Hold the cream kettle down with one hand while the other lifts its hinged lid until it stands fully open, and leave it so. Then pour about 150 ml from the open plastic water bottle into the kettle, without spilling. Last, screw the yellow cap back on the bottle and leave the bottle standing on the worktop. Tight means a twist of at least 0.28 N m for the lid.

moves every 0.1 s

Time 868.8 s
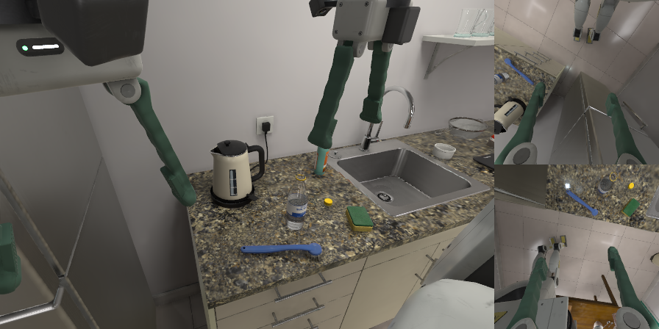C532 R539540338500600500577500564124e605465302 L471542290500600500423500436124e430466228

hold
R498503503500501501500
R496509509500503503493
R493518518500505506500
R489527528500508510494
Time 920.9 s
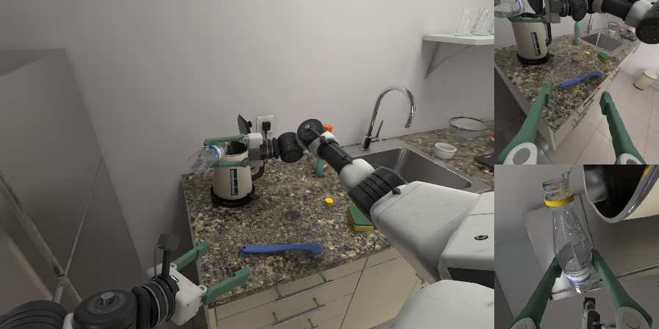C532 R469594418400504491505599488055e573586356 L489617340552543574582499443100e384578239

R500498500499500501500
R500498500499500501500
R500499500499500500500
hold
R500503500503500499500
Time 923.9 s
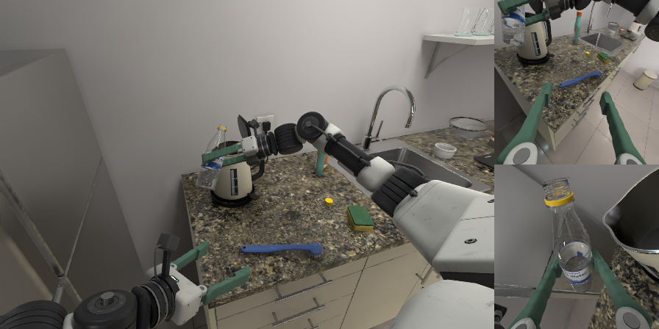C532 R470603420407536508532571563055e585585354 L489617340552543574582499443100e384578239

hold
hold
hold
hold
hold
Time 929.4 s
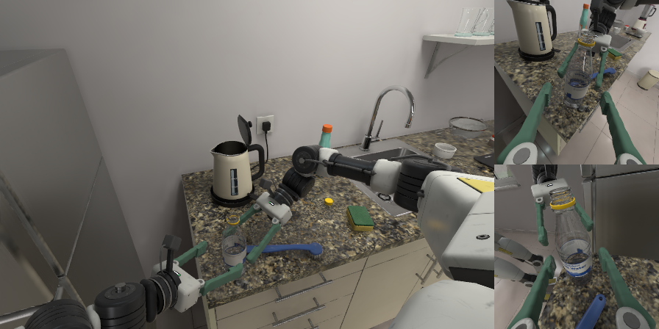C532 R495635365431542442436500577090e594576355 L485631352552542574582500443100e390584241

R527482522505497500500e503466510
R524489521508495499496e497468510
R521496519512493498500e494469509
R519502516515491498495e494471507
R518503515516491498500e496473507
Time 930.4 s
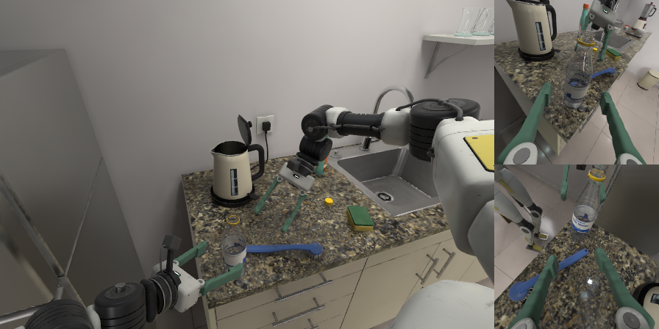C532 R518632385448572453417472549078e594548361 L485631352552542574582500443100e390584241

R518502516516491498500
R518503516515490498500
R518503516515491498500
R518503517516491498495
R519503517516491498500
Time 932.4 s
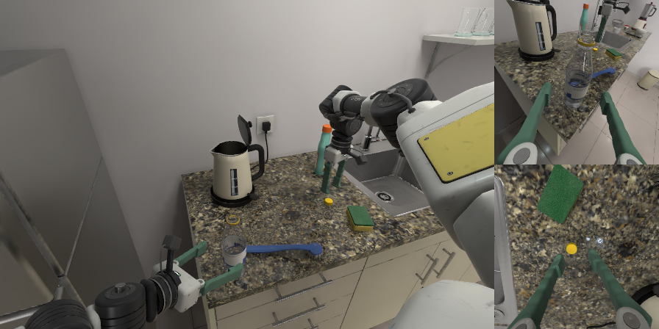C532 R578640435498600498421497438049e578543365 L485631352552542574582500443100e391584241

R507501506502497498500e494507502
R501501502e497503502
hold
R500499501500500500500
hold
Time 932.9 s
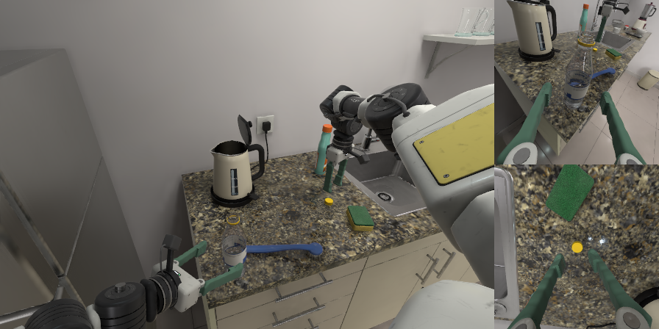C532 R580640437500600500423500436049e575545365 L485631352552542574582500443100e390584241

hold
R500504499 L502502503
R500509499 L504504506500500500496
R500517500 L507506510
R499523500 L510508514500500500494
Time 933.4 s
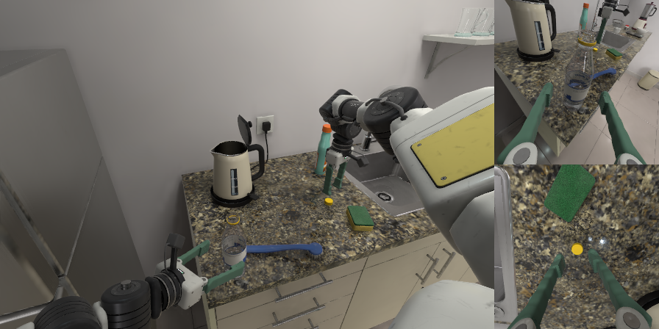C531 R580644437500600499423500436049e575547365 L486632355552542574582500442096e393585243

R499525499 L512510517
R500524499500500500497 L512510518
R500521500 L512510517
R500516500 L511508515501500500497
R500510500 L507506511
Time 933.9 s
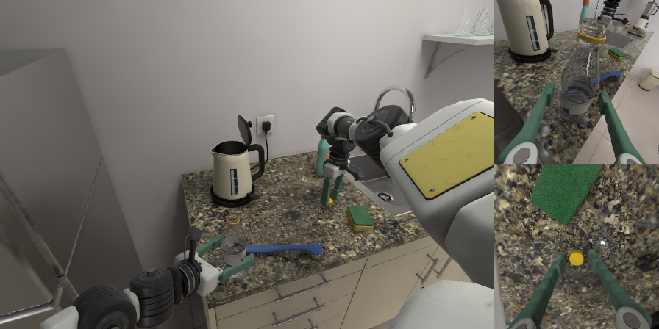C532 R580656436500600499423500436046e572556365 L493638364553542574582500442090e404588250

R500505500 L505504506
L502502503
hold
hold
R500500500500500500460 L500501500500500500462
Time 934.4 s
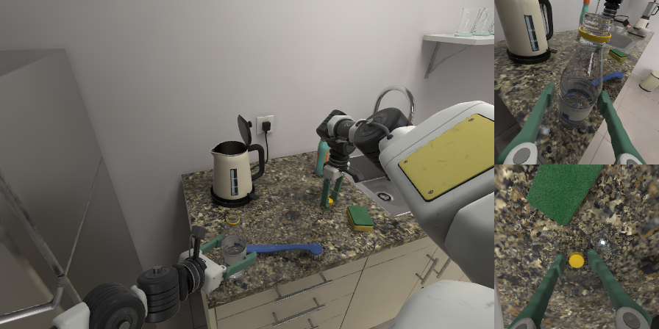C532 R580658436500600499423500436046e572557365 L494639366552542574582500442090e406588251

R500500500500500500460
R500500500500500500460
R500500500500500500464
hold
hold
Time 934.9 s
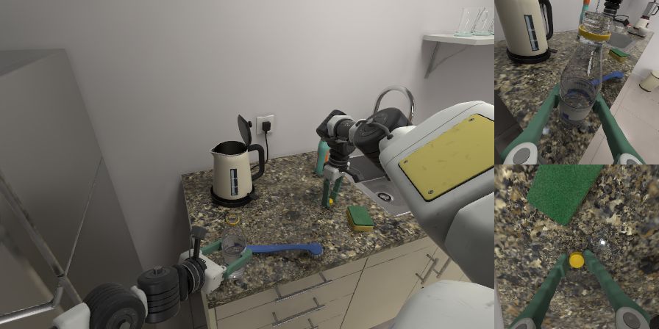C532 R580658436500600499423500436030e572557365 L494639366553542574582500442057e406588251

hold
hold
R499493500500497500500
R497484498500494500500
R493474494500490500500
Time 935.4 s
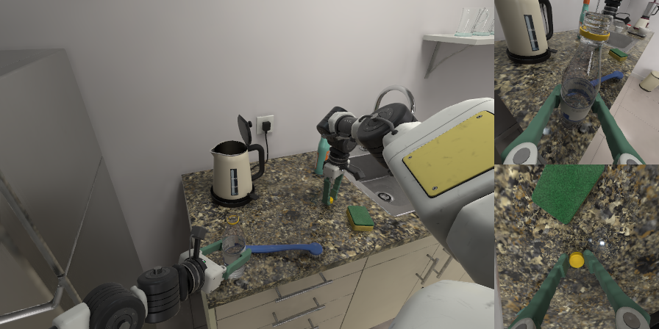C532 R579655436500600500426500433030e575553365 L494639366553542574582500442054e406588251

R488469490500486500500
R481470485499484500500 L500500499
R474474481499482500500 L500500499499500500497
R471477480499482500500
R470479479499482501500 L500500500500500500500
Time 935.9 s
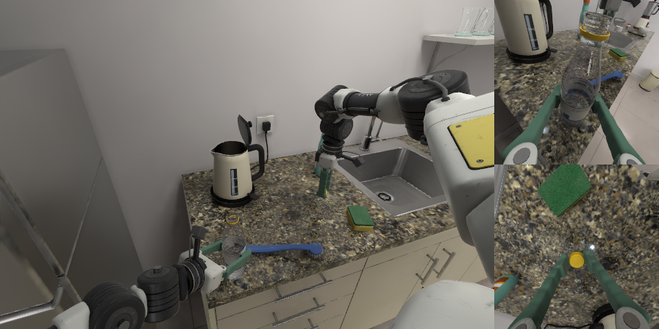C532 R568639428501600500450500413030e588537362 L494639366553542574582500442054e406588251

R470480479499482501500
R470480479499482500500
R470480479499482500500
R470479479499482500500
R470479480499483500500
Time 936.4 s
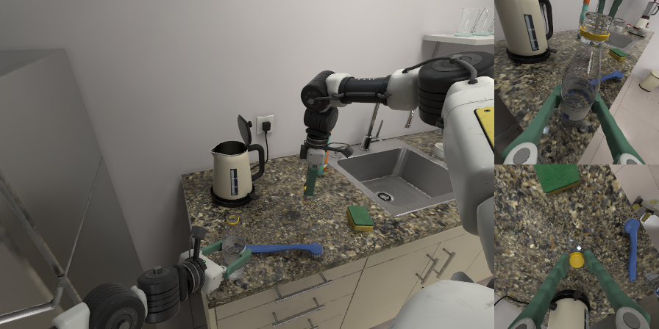C532 R551628416501600500484500401030e591529360 L494639366553542574582500442053e406588251

R470480479499483500500
R470480479499482500500
R470479480499482501500
R470479479499482500500
R470479479500482500500e488480498
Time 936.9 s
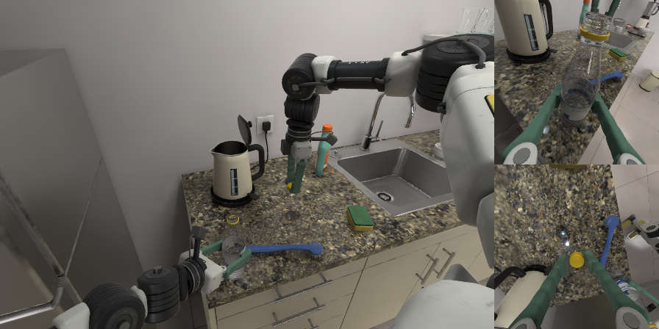C532 R534616405501600500518500402030e587522360 L494639366553542574582500442053e406588251

R470480479500482500500e486480498
R470479479499482500500e485484499
R470480479499482500500e483482498
R470480480499482500500e482475495
R472482478499482500500e482478495
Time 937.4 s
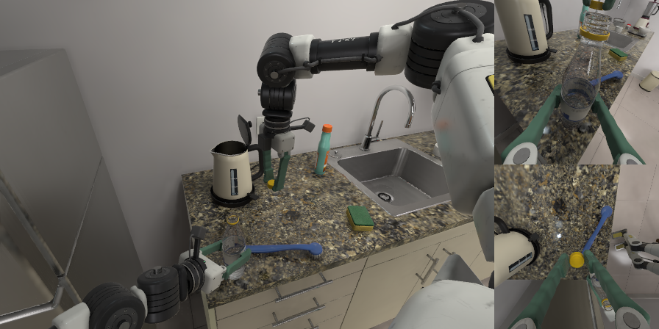C532 R518605393501600500551500414030e578510358 L494639366553542574582500442053e406588251

R473485477499482501500e485485496
R476490476500483501500
R479494475500483500500
R480495475499482500500 L500500501
R480496474499482500500
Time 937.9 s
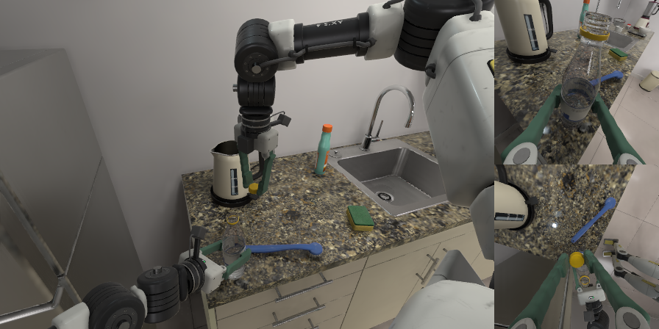C532 R505599379501600500577500436030e571504356 L494639366552542574582500442053e406588251

R480497474500482500500
R480497474500482501500
R481497475499483501500
R483497477499485500500e486491496
R487498483499488500500
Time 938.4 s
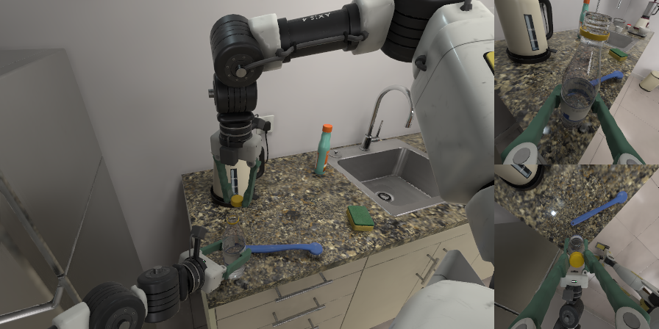C532 R494597365500600501594500465030e563500355 L494639366553542574582500442053e406588251

R492498488500492500500
R496500494
hold
R500500501499500500500
hold
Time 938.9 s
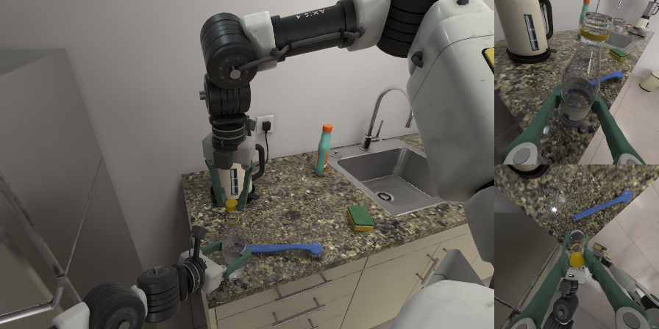C532 R492597362501600500596500472030e561499354 L494639366552542574582500442053e406588251

R500500500
hold
R500502500
R500505501
R501508501
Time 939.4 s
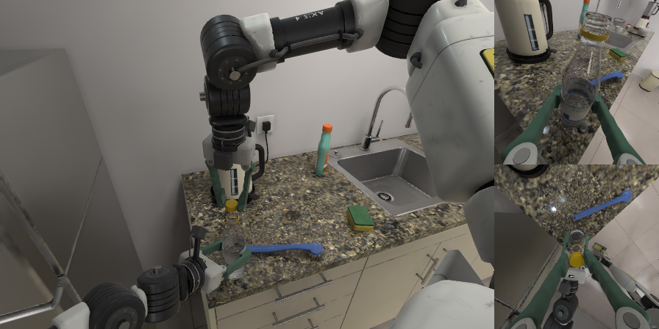C532 R492598362501600500596499472030e561500355 L494639366552542574582500442053e406588251

R501510501 L500500500500500500496
R501511501
R500511501
R500509501
R500506501
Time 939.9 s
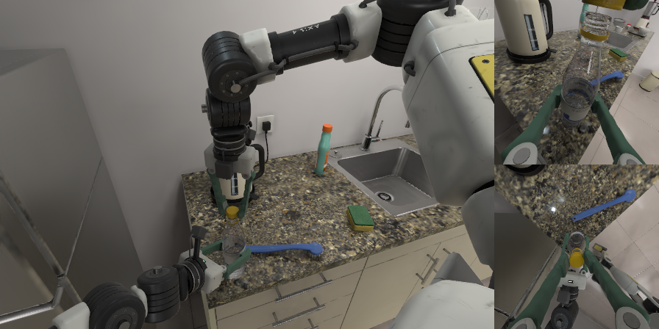C532 R492603363501600500596499472030e561503356 L494639366552542574582500442052e406588251

R500505500
R500505500
R500504500
R500502500
hold
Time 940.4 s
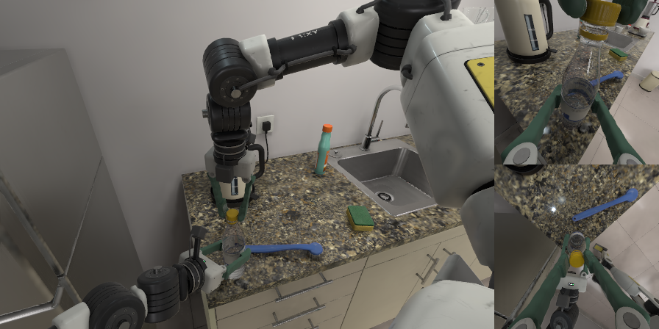C532 R492606363501600500596499472030e561504357 L494639366552542574582500442052e406588251

hold
R501503500
R500506500500502500500
R500505500500513500500
R500505500500527501500
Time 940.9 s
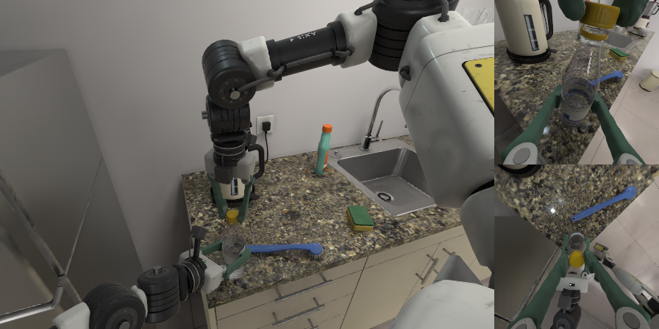C531 R492606363501600500593499464030e560505358 L494639366552542574582500442052e406588251

R500505501500538501500
R500505501500544500500
R499505501500546500500
R499505501500547501500
R500505501501548501500
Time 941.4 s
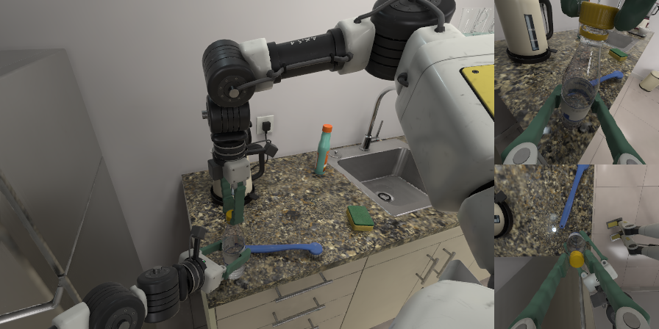C531 R492606363501600499538499408030e561509359 L494639366553542574582500442052e406588251

R500505501501548500500
R499505502500547500500e501507503
R499505502501547500500e502505503
R500505502501547500500e502504502
R500504502501546500500
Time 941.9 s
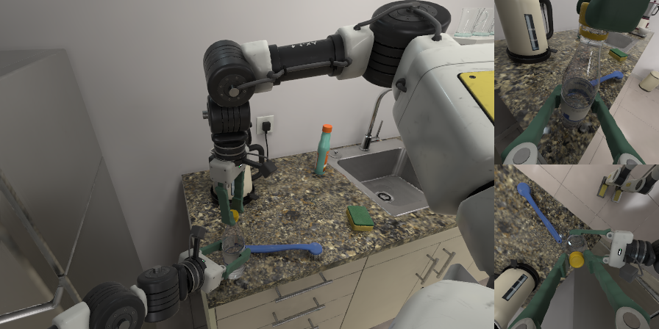C531 R492607363501600499451499413030e562512361 L494639366553542574582500442052e406588251

R500504502501545500500
R500504501501545500500e502502501
R500504502501546500500
R500504502501546500500e501503501
R500504502501545500500e500494498
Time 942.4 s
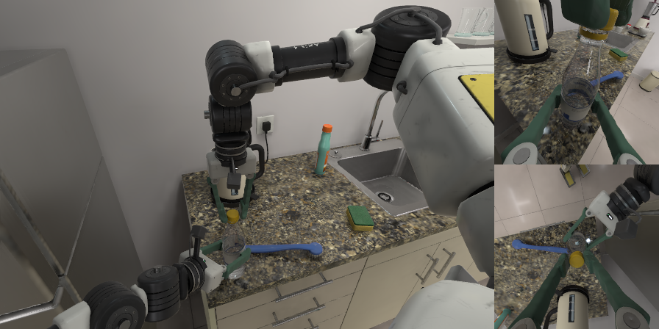C531 R492607363500600499402499480030e563514361 L494639366552542574582500442052e406588251

R500504502501544500500e500494498
R500504501500545499500e500503502
R500504501500546499500e500506503
R500503502501547500500e501505502
R501503502501546500500e501499500
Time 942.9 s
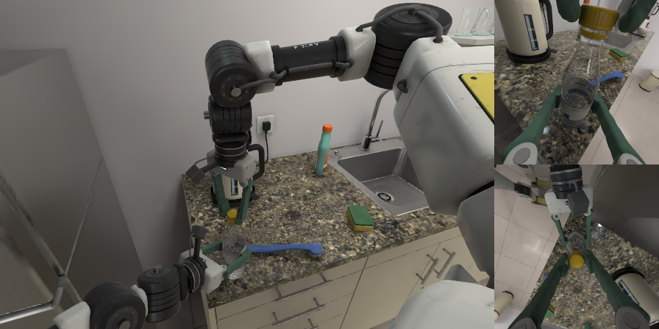C532 R492607363499600500421500562030e563513361 L495639366552542574582500442052e406588251

R501503502500544500500e500495498
R500503501500543500500e499492497
R500503501501544500500e498493497
R500503501501542500500e499492497
R501503501500537500500e499493497
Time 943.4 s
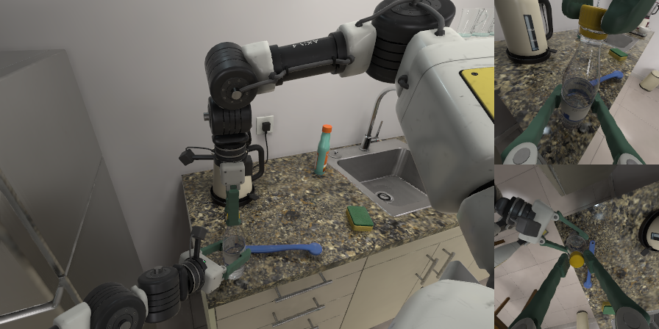C531 R492607363500600500492500600030e562509359 L494639366552542574582500442052e406588251

R501503501500532500500
R501503501501527500500
R500503501501522500500e499498499
R500503501500519500500e499493497
R501502501500516500500
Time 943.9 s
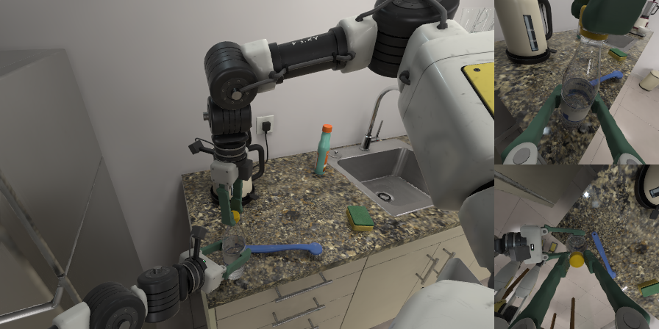C531 R492607363500600500537500593030e561507358 L495639366553542574581500442052e406588251

R501503501501513500500
R501503502501509500500
R501503502501506499500 L499500500
hold
hold
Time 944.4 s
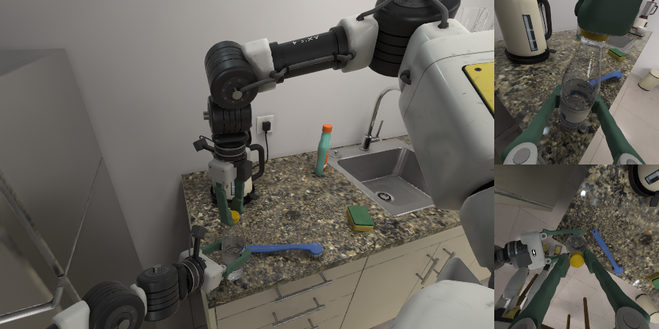C532 R492607362499600499548501588030e562507358 L495638366553542574581500441051e406588251

L500500500500500500500
hold
hold
hold
hold
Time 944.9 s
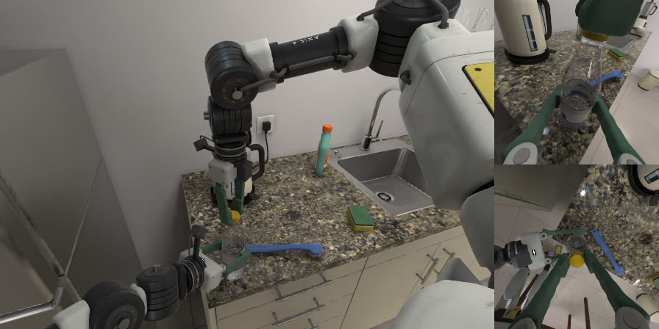C532 R492607363499600499549501587030e562507358 L495638366554542573581500441051e406588251

L500500500500500500500
hold
hold
hold
hold
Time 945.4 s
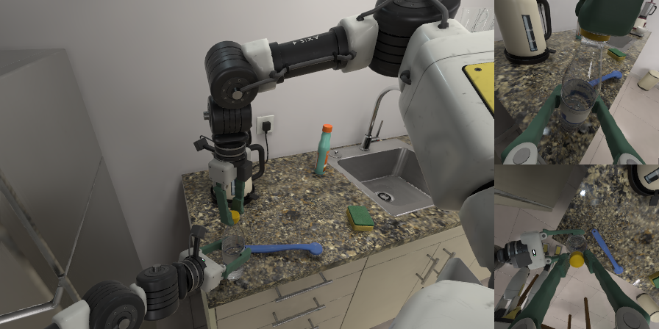C531 R492607363499600499549501587030e562507358 L495638366554542573580500441051e406588251

R501504501
R501505501
R501506501 L500500500500500500495
R501507501
hold
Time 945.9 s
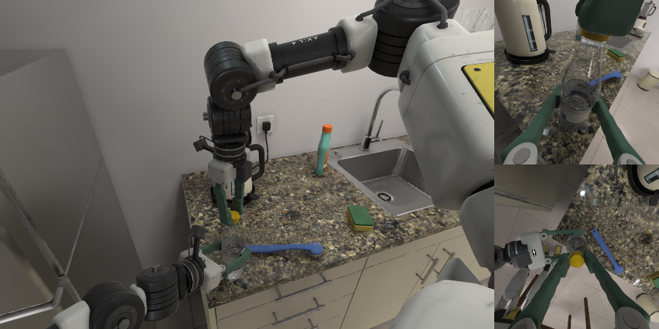C531 R492607363500600500549500587030e561507359 L495639366554541573580500441051e406588251

hold
hold
hold
R501506502501504500500
R501506502501508500500
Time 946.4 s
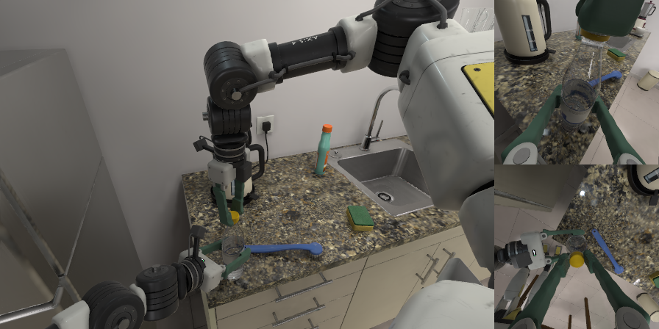C531 R492607362500600500550500586030e561507359 L495638366555541573580500440050e406588251

R502506502500510500500
R502506502500511500500
R500500501500497500500 L500501501500499500500
hold
R499501500 L499501500
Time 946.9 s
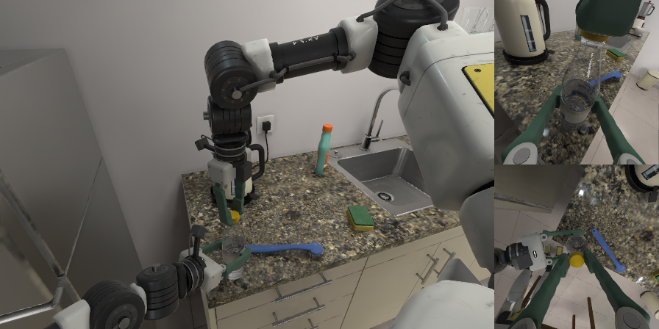C532 R492607362500600500553500585030e561508358 L495638366555541573580500440049e406588251

hold
hold
R500504500
R500506500
R500507500500502500500
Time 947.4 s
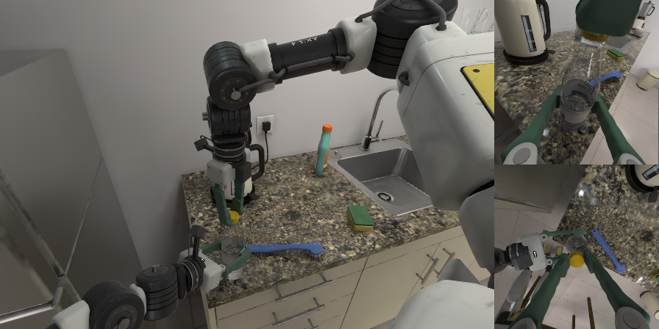C531 R491607362500600500553500585030e561508359 L495639366555541573580500440049e406588251

R500507501500505500500
R501507501500506500500
R501507501500506500500
R501507501499505500500
R501507502499505500500
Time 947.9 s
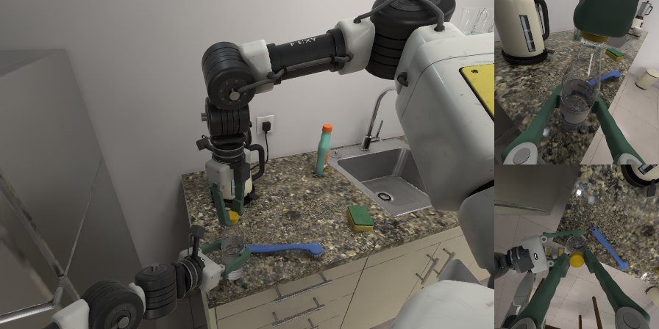C531 R491607362500600500559500581030e561508359 L495639366556541572579500439050e406587252

hold
hold
R500504500500503500530
R500501500
hold
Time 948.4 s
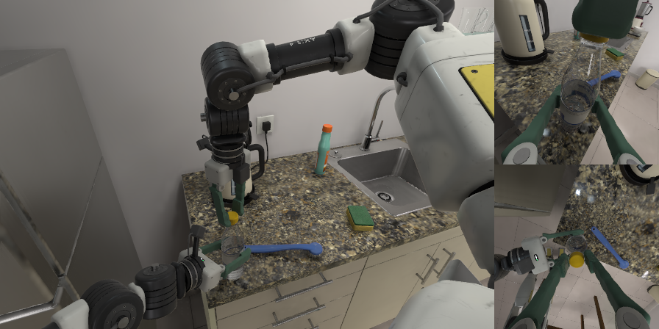C532 R491607362500600500561499579037e560508359 L495638366555541572579500439049e406587251

R500498500 L500500501500500500510
R500492499 L500500500500500500505
R500485500e502488495 L500500500500500500523
R504477503e506478490
R509470508e511475488 L499500499500500500535
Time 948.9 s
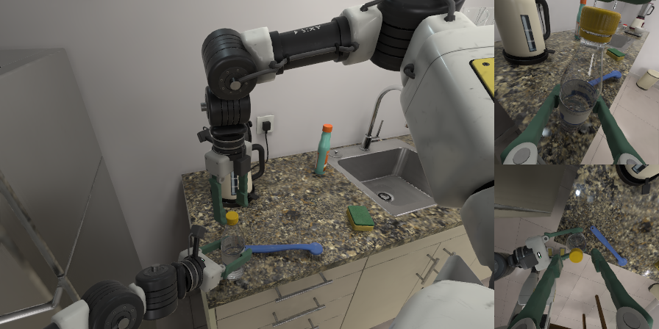C532 R492600362500600500562500578060e562503356 L495638366555541573580500439061e406587251

R517472514e517483491 L497497496
R522478518e521490494 L494493491500500500518
R520486517 L487487482
R513491512 L479480475
R505496505500500500500 L476477471
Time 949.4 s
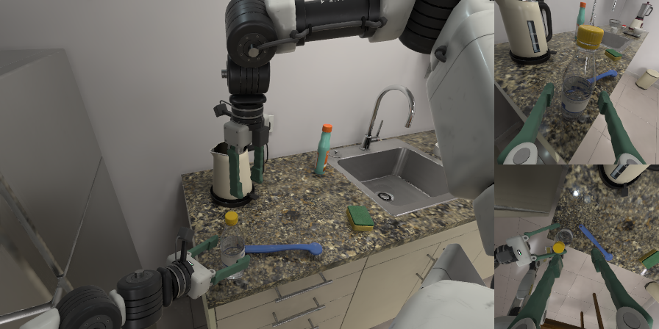C532 R501590370500600500562500578060e570498353 L489633358555541573580500440092e396585245

L478477470
R500500500 L483482477
L490489486
R501501501 L496496494
L499499499
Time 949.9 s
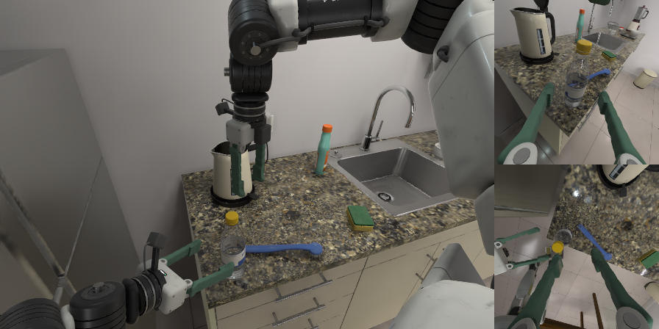C532 R502589371499600500562500578060e571498353 L481625348555541573580500440092e385581238

hold
hold
L500500500
hold
hold
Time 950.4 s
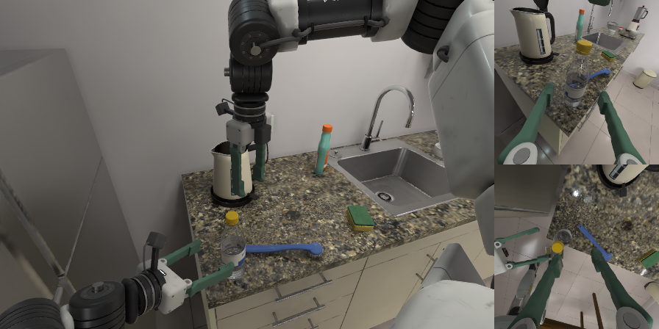C532 R502589371499600500562500578060e571498353 L481625348555541573580500440092e385581238

hold
hold
hold
hold
hold
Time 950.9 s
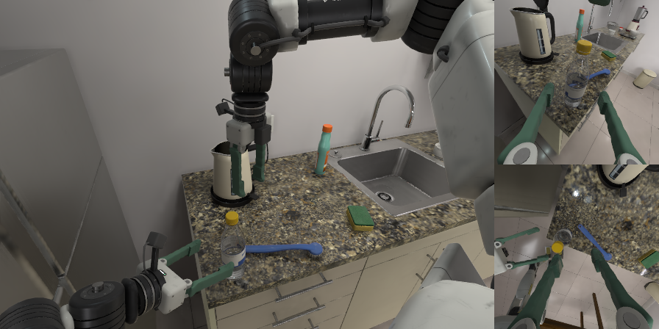C532 R502589371499600500562500578060e571498353 L481625348555541573580500440092e385581238

hold
hold
hold
hold
hold
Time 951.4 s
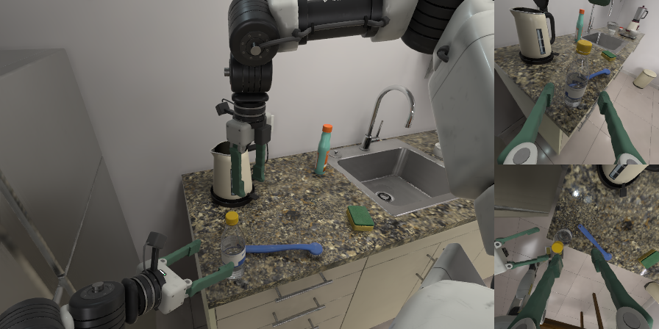C532 R502589371499600500562500578060e571498353 L481625348555541573580500440092e385581238

done
